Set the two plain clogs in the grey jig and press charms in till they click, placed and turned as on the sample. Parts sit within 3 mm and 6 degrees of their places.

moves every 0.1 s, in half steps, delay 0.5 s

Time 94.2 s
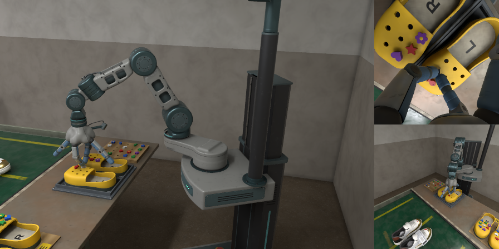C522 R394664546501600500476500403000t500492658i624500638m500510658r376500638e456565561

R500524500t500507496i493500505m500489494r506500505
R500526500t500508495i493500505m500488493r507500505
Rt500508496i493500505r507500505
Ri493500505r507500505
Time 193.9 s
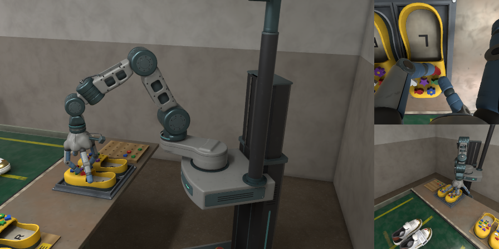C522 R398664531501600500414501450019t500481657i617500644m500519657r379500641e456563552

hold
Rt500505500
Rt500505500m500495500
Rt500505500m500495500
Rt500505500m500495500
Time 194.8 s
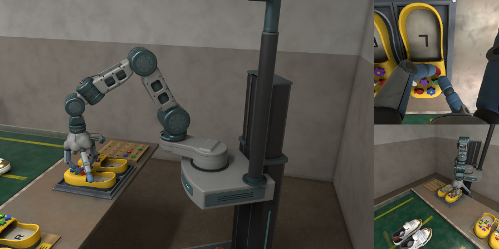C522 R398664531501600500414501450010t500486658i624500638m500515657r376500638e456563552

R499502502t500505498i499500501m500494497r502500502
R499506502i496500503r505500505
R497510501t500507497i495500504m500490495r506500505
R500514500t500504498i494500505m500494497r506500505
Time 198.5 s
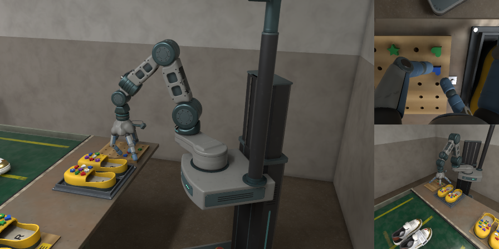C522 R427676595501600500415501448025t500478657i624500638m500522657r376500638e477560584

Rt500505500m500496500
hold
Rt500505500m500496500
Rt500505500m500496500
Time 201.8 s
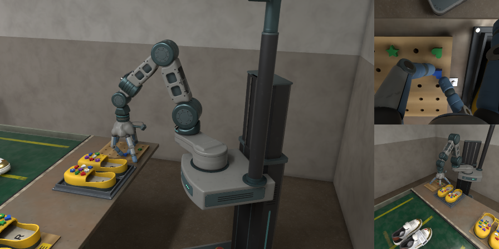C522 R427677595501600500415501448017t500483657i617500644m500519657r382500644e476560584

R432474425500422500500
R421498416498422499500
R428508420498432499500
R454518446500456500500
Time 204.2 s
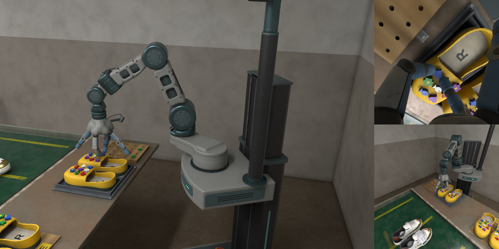C522 R407666573500600500476500403017t500483657i617500644m500519657r382500644e467561574

Ri505500496r495500496
Ri503500497
Rr498500498
R500498500t500504500m500496500
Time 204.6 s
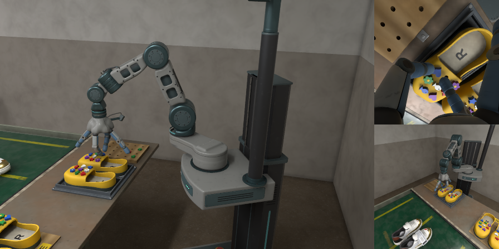C522 R407664573500600500476500403021t500480657i618500643m500521657r382500643e468561574

Ri501500499
Rt500504500m500496500
Rt500504500m500495500
Rt500504500
Rt500504500m500495500
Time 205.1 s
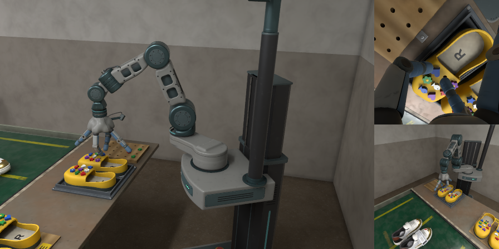C522 R408664573500600500476500403025t500478657i623500639m500522657r377500639e469561574

Rt500504500m500495500
Rt500504500m500495500
Rt500505500m500495500
Rt500505500m500495500
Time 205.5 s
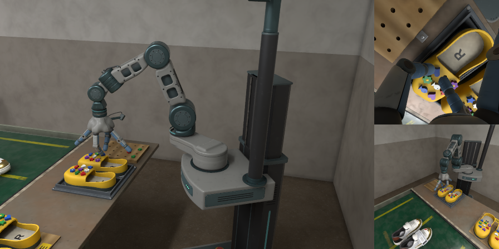C522 R408664573500600500476500403016t500483657i624500638m500518657r376500638e469561574

Rt500505500m500495500
R498504499t500502499m500497498
R498508499t500505497i498500502m500491495r502500502
R498510499t500504498i495500504m500494497r504500504
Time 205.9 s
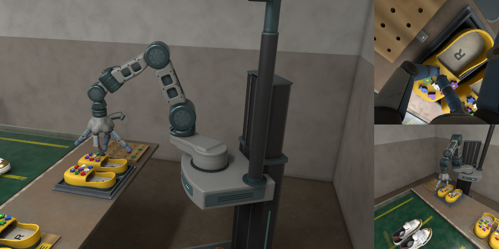C522 R408664573500600500476500403005t500488657i624500638m500512657r376500638e469561574

R500512500i495500505r505500505
R501518498t500506497i495500504m500491495
R501524498t500508496i493500505m500487493r506500505
R500524500i493500505r507500505
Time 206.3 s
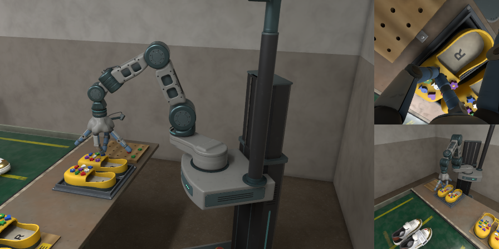C522 R408664573500600500476500403000t500492658i624500638m500508658r376500638e469561574

Ri493500505r507500505
Ri493500505r506500504
Ri493500505r507500505
R500520500i493500504r507500505
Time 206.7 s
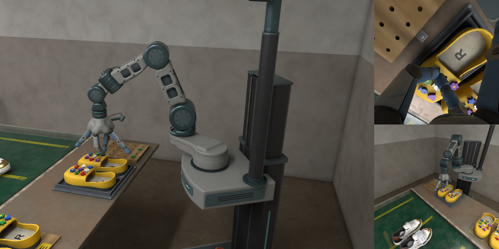C522 R408665573500600500476500403000t500493657i619500643m500507657r381500643e468561574

R500504500i493500504r506500504
R505488503i496500502r502500501
R524478525500504500500t500502498i503500498m500494496r496500497
R546474551500512500500t500492500i514500491m500506499r488500491
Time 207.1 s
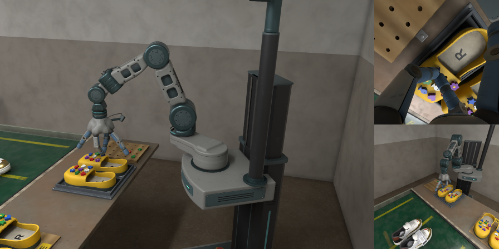C522 R408665572500600500476500403000t500493657i611500649m500507657r388500648e468561574

R565484576500518500500t500486500i514500490m500514500r487500491
R577496588500522500500t500487501i514500490m500514501r487500490
R583502592500524500500i511500491r490500492e569492540
R585502593500524500500
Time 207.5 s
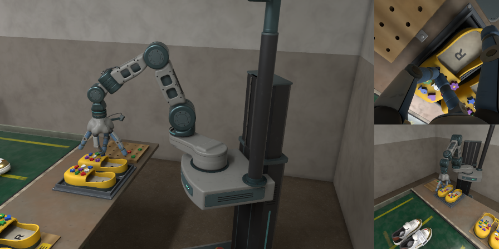C522 R408664573500600500476500403000t500493657i603500653m500507657r395500653e469561574

R584504595499524497500
R578512589499522497500
R557544563501516498500
R534570536500512500500
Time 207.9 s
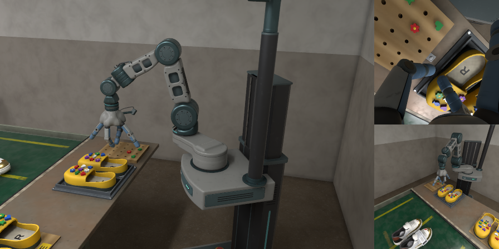C522 R422661589500600500463500407020t500480657i619500643m500519657r381500642e485557582

R512568515
R502548504
R501524498503500499500
hold
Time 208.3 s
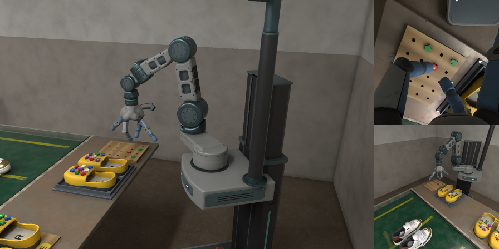C522 R438662606500600499449500414024t500478658i624500638m500522658r376500639e494557587

hold
hold
R499508502
R499514502
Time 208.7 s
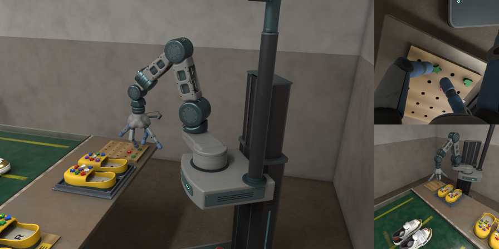C522 R442675611500600499445499417024t500478658i624500638m500522658r376500639e489559592

R499516502
R500514500
hold
hold
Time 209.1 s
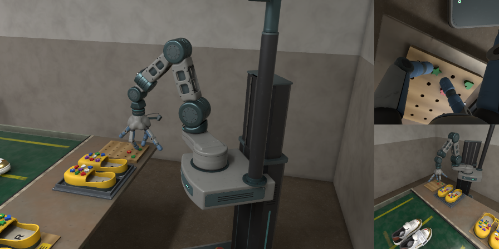C522 R442676611501600500445500417024t500478658i624500638m500522658r376500639e488559591

Rt500505500m500495500
hold
Rt500506500m500495500
hold
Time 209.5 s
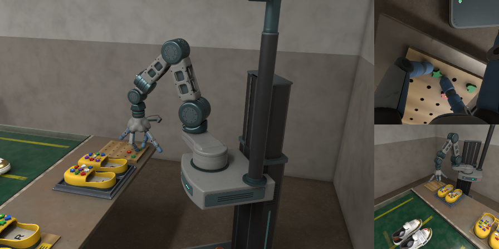C522 R442679612501600500445500417024t500478658i624500638m500522657r376500639e486560592

Rt500502499i499500501m500497499r501500501
Ri498500502m500497498r502500502
Ri497500502
R500500500i497500502r502500502
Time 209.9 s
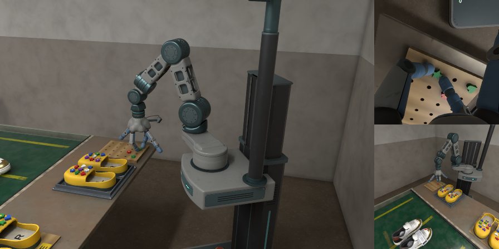C522 R442679612501600500445500417017t500482658i624500638m500519658r376500639e486560592

hold
Ri496500503
Ri498500502r501500501
hold
Ri499500502
hold
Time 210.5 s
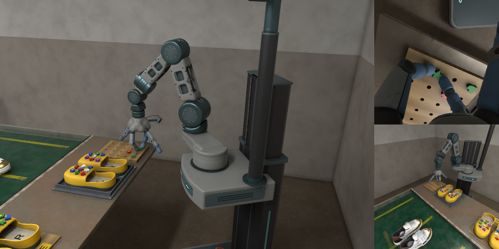C522 R442679612501600500445500417017t500483658i621500641m500518657r378500640e486560592

R500498500
R500496500i501500499
R500494500
R500492500
R500490500
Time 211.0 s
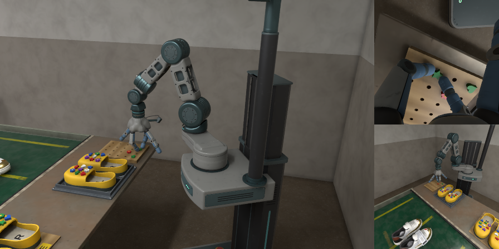C522 R442679612501600500445500417017t500483658i618500643m500518657r380500641e486560592

R500482500
R500470500
R496446495500504500500
R488420485500510500500
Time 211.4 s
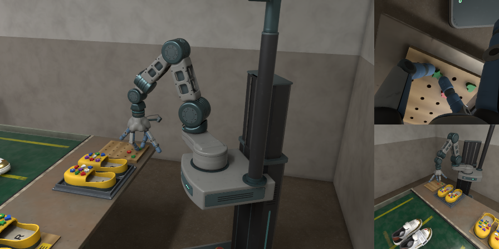C522 R442678612500600500445500417017t500483658i619500643m500518657r380500642e486560592

R468422458500520500500
R441454426498530499500
R423486402498536499500
R418498395498540499500
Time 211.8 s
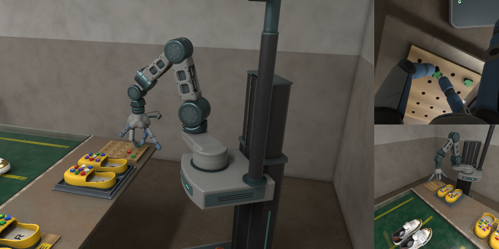C522 R442671611500600500444500417017t500483658i619500643m500518657r380500642e491558590

R418500395500540500500
R418500395500540500500e430508464
R422504400500536500500
R428506408499530502500
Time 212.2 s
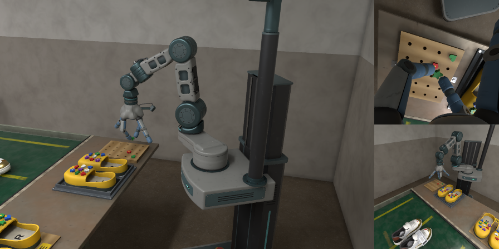C522 R433660600500600500431500427017t500483658i619500643m500518657r380500642e493556584

R445512431499522502500
R472522463
R492522490
R500512500499500502500
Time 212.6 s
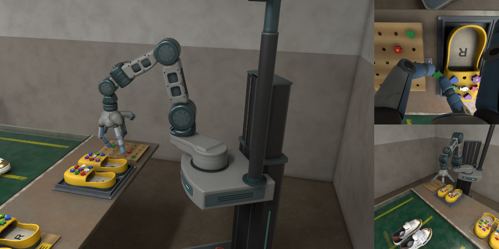C522 R414660576501600500412501453017t500483658i619500643m500518657r380500642e475558574

hold
hold
hold
hold
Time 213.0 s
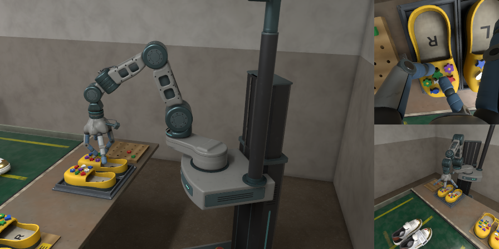C522 R406664566501600500407501462017t500483658i619500643m500518657r380500642e467560570

R502502501
R501502503500498500500
R501504503
hold
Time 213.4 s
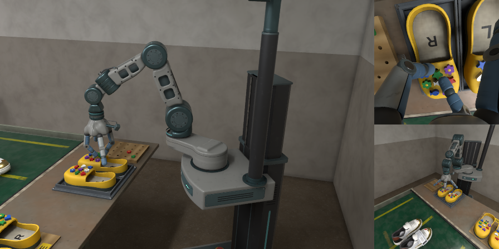C522 R406664566500600500407500462017t500483658i619500643m500518657r380500642e467560570

R500504500
R500506500
R500508500
R500506500t500501499i501500499m500498499
Rt500501500i501500500m500499500
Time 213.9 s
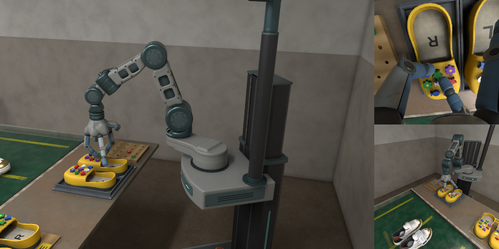C522 R407665566500600500408500461017t500483658i619500643m500518657r380500642e467560570

Rt500499500m500501500
Rt500498500m500502500
hold
hold
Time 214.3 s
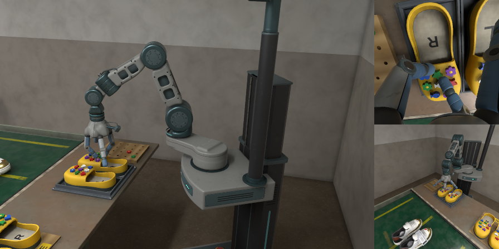C522 R407666566500600500408500461017t500483658i619500643m500518657r380500642e466560570

Rt500499500i502500498m500499500r498500499
R500496500i503500497m500499500r497500498
R500492500t500498500i504500497m500501500r497500497
R500490500i503500497m500502500
R498490499r498500498
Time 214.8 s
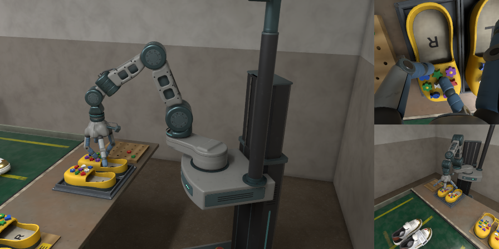C522 R407666566500600500408500461021t500481658i619500642m500520657r380500642e466560570

R498492499
hold
hold
hold
Rt500505500m500495500
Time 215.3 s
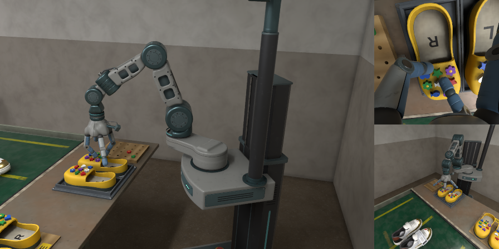C522 R407665567500600500408500461023t500479658i623500639m500521657r377500639e467560570

hold
Rt500505500m500495500
Rt500505500m500495500
Rt500505500m500495500
Rt500505500m500495500
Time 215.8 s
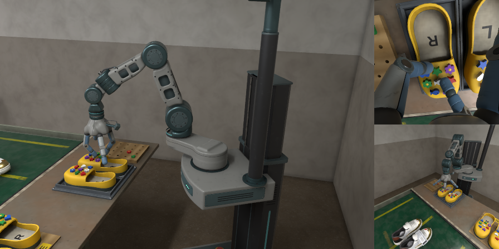C522 R406664566500600500408500461024t500479658i624500639m500522658r376500638e467560570

Rt500506500m500495500
Rt500505500m500495500
Rt500505500m500495500
Rt500502499m500498499
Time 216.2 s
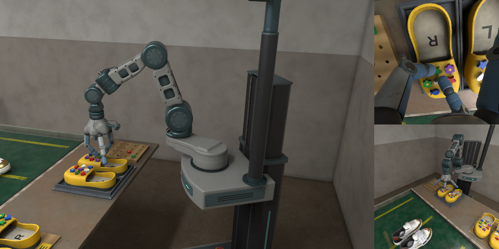C522 R406664566500600500408500461009t500486658i624500639m500515658r376500638e467560570

R500502500t500505497i499500501m500493496r501500501
R501506498i495500504m500493497r505500505
R501510498t500504498i495500505m500494497r506500505
R500512500t500504499i495500504
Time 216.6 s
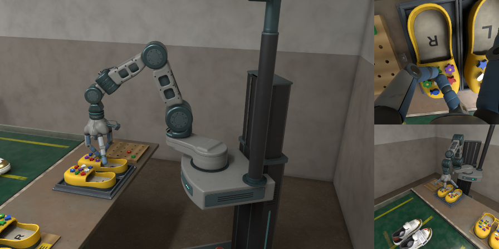C522 R406664566500600500408500461000t500492658i624500639m500510658r376500638e467560570

R502518501t500505498i495500504m500493497
R500524500t500508496i495500504m500489494r506500505
R500526500t500508496i493500505m500487493r507500505
Ri493500505r507500505
Rt500508496i493500505r507500505
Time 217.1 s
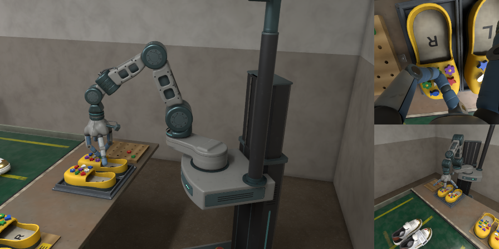C522 R406665566500600500408500461000t500493657i620500642m500508657r381500642e466560570

Ri493500505r507500505
Ri494500504r507500504
R502516501i497500502r503500502
R502498501i501500499
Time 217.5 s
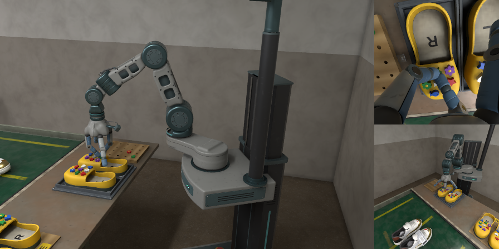C522 R406665566499600500408499461000t500494657i614500646m500508657r385500646e466560570

R502488501501480498500t500503498i503500498m500493496r497500498
R502486501500446500500t500481502i509500494m500515501r491500494
R504490500500422500500t500459502i511500492m500540501r490500493
R503494499500414500500t500457501i510500492m500547501r485500488
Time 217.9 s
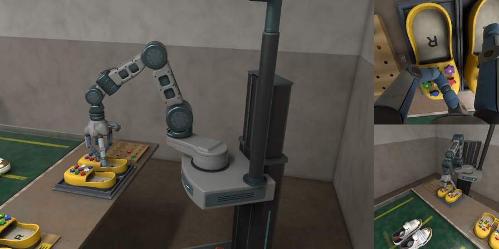C522 R406665566499600500408499461000t500494657i606500652m500508657r394500652e466560570

R503494499500414500500t500468498i507500494m500538499r488500490
R503494499500416500500t500482498i507500494
R503496499500436500500i507500494
R503500499500468500500
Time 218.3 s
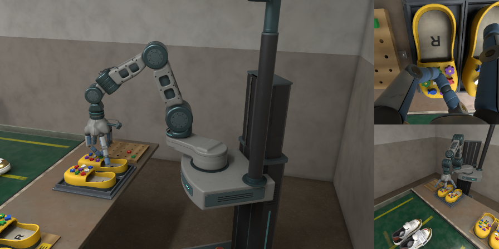C522 R407663566500600500420500439009t500485658i611500649m500513657r390500649e468560570

Rm500501500
R500500500i501500499
hold
R500512500
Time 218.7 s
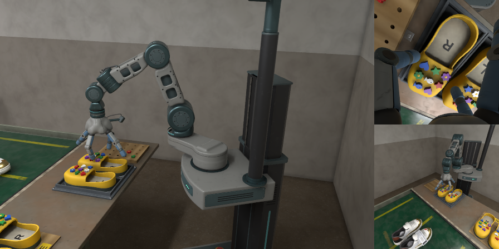C522 R407662566500600500470500405093t500444658i620500641m500556658r377500639e469560571

R502534501
R502550501
R500552500
R500542500
